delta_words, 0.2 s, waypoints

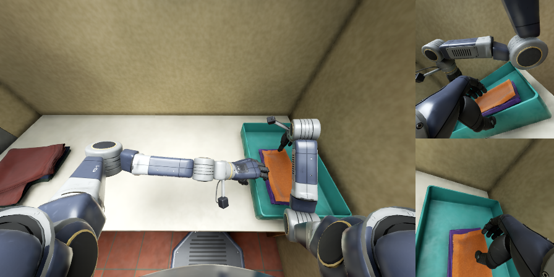R 346 536 380, -3 100 -4, 60 5 80, 41, tips 15 19 124, 21 75 125, 4 75 125, -13 76 121, -28 78 109. L 184 534 212, 47 88 7, -87 48 -13, 58, tips 15 -10 124, 21 -83 125, 4 -83 125, -13 -84 122, -28 -85 109. Base. Head 0 52. Camera 694, 0 79 62, 100 0 0

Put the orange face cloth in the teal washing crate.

R right 9 down 6 near 7 cw 9 open 1t500500500i500500500m500500500r500500500l500500500 L close 1t500500500i500500500m500500500r500500500l500500500 B500500500
